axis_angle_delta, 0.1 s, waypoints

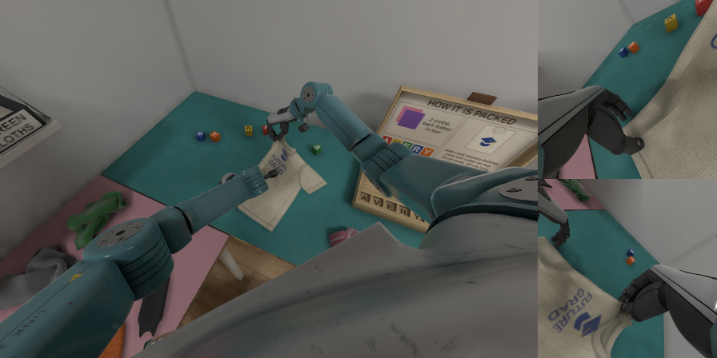R 578 -299 899, 0 0 -100, 79 61 0, 0, tips 12 45 122, 21 54 125, 3 56 125. L 478 -89 809, 0 0 -100, -92 -40 0, 47, tips 15 -16 124, 21 -77 125, 4 -78 126. Base. Head -26 56. Camera 109 -32 1425, 50 -25 -83, -44 -90 0

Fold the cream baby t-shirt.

right position: 0.0 0.0 0.0; thumb: 0.9 3.3 -1.9; index: -0.3 -2.4 -1.3; middle: 0.2 -1.5 -0.7
left position: 0.0 0.0 -0.6; gripper: 4.7; thumb: 0.0 0.1 0.0; index: 0.0 -0.1 0.0; middle: -0.1 0.1 0.0
base: 0.0 0.0 0.0
head: 0.1 0.0
